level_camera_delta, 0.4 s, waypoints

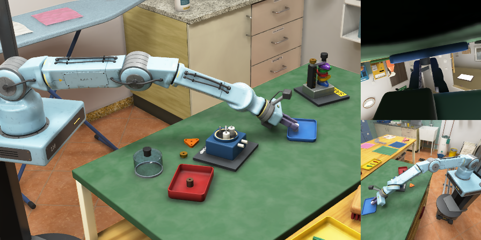R 315 889 1554, 85 52 -7, 8 1 100, 18. Base. Camera 920, -2 48 88, 100 5 0

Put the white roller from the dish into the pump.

R465455487500503500482
